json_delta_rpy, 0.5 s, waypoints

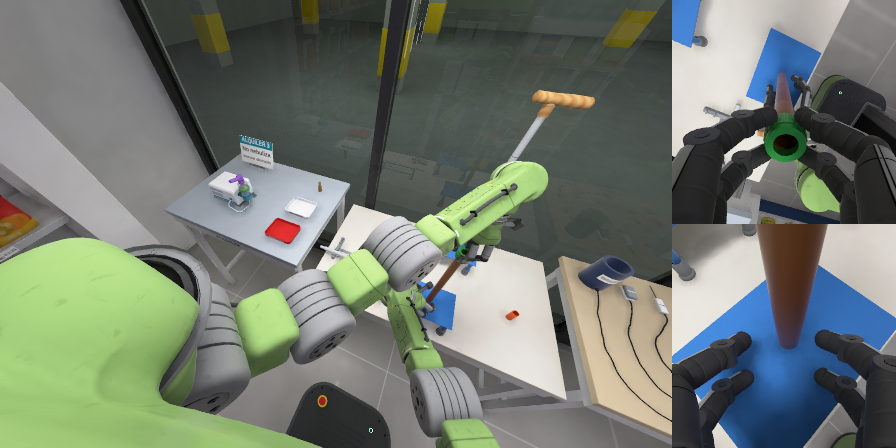R 569 -123 821, 48 -47 -74, -71 -71 0, 51, tips 19 -34 147, 18 33 147, -18 34 146, -18 -35 147. L 588 -148 1132, -2 0 -100, -92 -38 2, 13, tips 19 16 147, 18 -14 147, -18 -17 147, -18 19 147. Base. Camera 103 33 1671, 60 28 -75, 42 -91 0

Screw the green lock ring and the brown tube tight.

{"right": {"position": {"x": -3.2, "y": -3.3, "z": -8.8}, "rotation": {"roll": -0.1, "pitch": 0.3, "yaw": -0.1}, "thumb": {"thumb_x": 0.0, "thumb_y": -0.2, "thumb_z": 0.0}, "index": {"index_x": 0.0, "index_y": 0.3, "index_z": 0.0}, "middle": {"middle_x": 0.0, "middle_y": 3.7, "middle_z": 1.4}, "ring": {"ring_x": 0.0, "ring_y": 3.4, "ring_z": -0.1}}, "left": {"position": {"x": -0.3, "y": -1.2, "z": -3.3}, "rotation": {"roll": 0.0, "pitch": 0.0, "yaw": -68.4}, "grip": 0.00, "thumb": {"thumb_x": -0.2, "thumb_y": -12.1, "thumb_z": -5.1}, "index": {"index_x": 0.0, "index_y": 16.9, "index_z": -8.0}, "middle": {"middle_x": 0.0, "middle_y": 17.1, "middle_z": -7.2}, "ring": {"ring_x": 0.0, "ring_y": -18.1, "ring_z": -7.2}}}
